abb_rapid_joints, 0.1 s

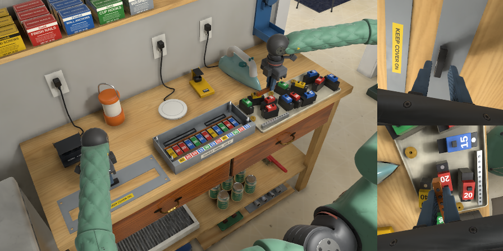R joints 123 47 -111 113 -68 85 -26, 688 -193 126, -1 0 -100, -100 5 1, 11. L joints 126 73 -123 99 -80 90 -69, 714 588 53, 0 0 -100, 100 -4 0, 28. Torso joints 511. Base. Camera -67 719 1066, 59 -37 -72, -56 -83 -3
T_ROB_R: MoveAbsJ [123.2,47.0,-111.2,113.0,-68.1,85.3,-26.0], vmax, fine, tool0;
T_ROB_R: g_MoveTo 11.0;
T_ROB_L: MoveAbsJ [126.2,73.2,-122.6,99.5,-80.0,90.4,-68.6], vmax, fine, tool0;
T_ROB_L: g_MoveTo 27.9;
Set_torso [511.4];
Set_base [0.0,0.0,0.0];

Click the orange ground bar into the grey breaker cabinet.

T_ROB_R: MoveAbsJ [121.7,40.0,-109.9,109.3,-67.2,83.5,-23.5], vmax, fine, tool0;
T_ROB_R: g_MoveTo 0.4;
T_ROB_L: MoveAbsJ [126.3,73.2,-122.5,99.5,-80.0,90.5,-68.6], vmax, fine, tool0;
